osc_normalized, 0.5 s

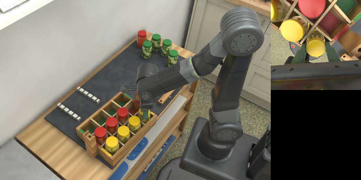R 380 40 114, 0 0 -100, 48 -88 0, 47. Base. Camera 158 679 1056, 25 -59 -77, -91 -42 3

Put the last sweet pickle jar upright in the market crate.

[-0.002, 0.000, -0.003, 0.000, 0.000, 0.000, -0.08, 0.000, 0.000, 0.000]
